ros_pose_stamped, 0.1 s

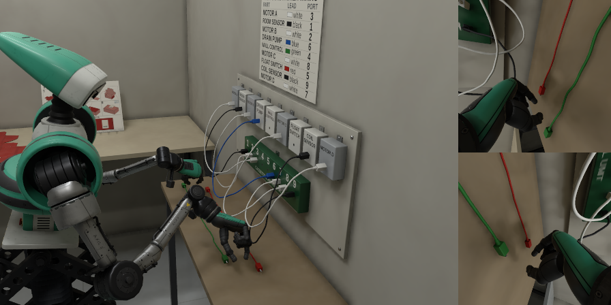R 514 -233 810, 2 -69 -73, 100 8 -5, 11, tips 14 28 124, 16 66 126, 6 43 74, -10 40 66, -22 39 59. L 512 327 809, 16 61 -78, -98 20 -4, 11, tips 15 -29 124, 15 -66 125, 6 -44 74, -10 -40 66, -21 -39 59. Base. Camera 143 -1232 1522, 30 89 -34, 95 -32 1
right_pose: {position: {x: 0.5141, y: -0.2326, z: 0.8097}, orientation: {x: 0.624, y: 0.689, z: -0.266, w: 0.256}}
right_gripper: {position: 0.0112}
right_thumb: {thumb_x: 0.0144, thumb_y: 0.0282, thumb_z: 0.1239}
right_index: {index_x: 0.0155, index_y: 0.0656, index_z: 0.1256}
right_middle: {middle_x: 0.0062, middle_y: 0.0434, middle_z: 0.0742}
right_ring: {ring_x: -0.0101, ring_y: 0.0403, ring_z: 0.0658}
right_little: {little_x: -0.0216, little_y: 0.0388, little_z: 0.0593}
left_pose: {position: {x: 0.5120, y: 0.3270, z: 0.8094}, orientation: {x: -0.601, y: 0.726, z: 0.197, w: 0.271}}
left_gripper: {position: 0.0110}
left_thumb: {thumb_x: 0.0149, thumb_y: -0.0287, thumb_z: 0.1238}
left_index: {index_x: 0.0149, index_y: -0.0656, index_z: 0.1252}
left_middle: {middle_x: 0.0064, middle_y: -0.0438, middle_z: 0.0739}
left_ring: {ring_x: -0.0098, ring_y: -0.0404, ring_z: 0.0662}
left_little: {little_x: -0.0211, little_y: -0.0395, little_z: 0.0591}
base: {forward: 0.0000, left: 0.0000, turn_left: 0.000}

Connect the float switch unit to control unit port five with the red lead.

right_pose: {position: {x: 0.5460, y: -0.2350, z: 0.8085}, orientation: {x: 0.647, y: 0.664, z: -0.267, w: 0.263}}
right_gripper: {position: 0.0114}
right_thumb: {thumb_x: 0.0139, thumb_y: 0.0276, thumb_z: 0.1240}
right_index: {index_x: 0.0152, index_y: 0.0648, index_z: 0.1256}
right_middle: {middle_x: 0.0066, middle_y: 0.0436, middle_z: 0.0737}
right_ring: {ring_x: -0.0102, ring_y: 0.0400, ring_z: 0.0662}
right_little: {little_x: -0.0208, little_y: 0.0395, little_z: 0.0594}
left_pose: {position: {x: 0.5473, y: 0.3242, z: 0.8086}, orientation: {x: -0.637, y: 0.681, z: 0.242, w: 0.269}}
left_gripper: {position: 0.0112}
left_thumb: {thumb_x: 0.0141, thumb_y: -0.0294, thumb_z: 0.1239}
left_index: {index_x: 0.0147, index_y: -0.0652, index_z: 0.1251}
left_middle: {middle_x: 0.0060, middle_y: -0.0441, middle_z: 0.0741}
left_ring: {ring_x: -0.0099, ring_y: -0.0403, ring_z: 0.0654}
left_little: {little_x: -0.0208, little_y: -0.0395, little_z: 0.0592}
base: {forward: 0.0002, left: -0.0001, turn_left: 0.000}
